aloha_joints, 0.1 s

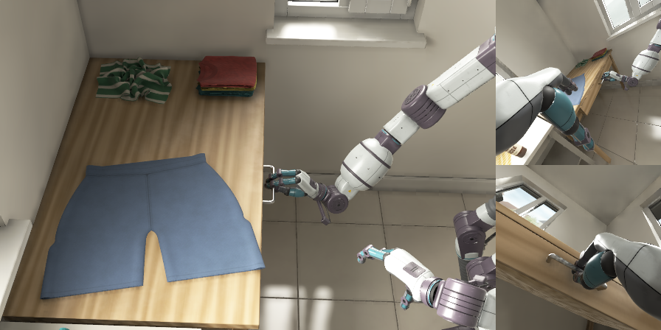R joints 49 15 -67 42 -107 -79 154, 802 -148 34, 99 -4 -9, 9 0 100, 0, tips 22 52 152, 31 65 155, 7 60 152. L joints 15 47 24 113 94 -76 -45, 556 426 349, 21 -27 -94, -58 74 -34, 119, tips 21 13 152, 30 -130 154, 6 -130 154. Torso joints 495. Base. Camera 914 1207 1618, -2 -67 -74, -100 1 1
[0.257, 0.827, 0.414, 1.975, 1.642, -1.321, -0.780, 1.00, 0.021, 0.013, 0.152, 0.030, -0.130, 0.154, 0.006, -0.130, 0.154, 0.857, 0.265, -1.175, 0.729, -1.866, -1.387, 2.694, 0.00, 0.022, 0.052, 0.152, 0.031, 0.065, 0.155, 0.007, 0.060, 0.152, 0.495, 0.000, 0.000, 0.000]

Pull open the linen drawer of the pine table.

[0.257, 0.828, 0.415, 1.977, 1.642, -1.322, -0.779, 1.00, 0.021, 0.013, 0.152, 0.030, -0.130, 0.154, 0.006, -0.130, 0.154, 0.802, 0.321, -1.177, 0.857, -1.870, -1.402, 2.629, 0.00, 0.025, 0.079, 0.139, 0.028, 0.042, 0.145, 0.007, 0.055, 0.149, 0.495, 0.000, 0.000, 0.000]
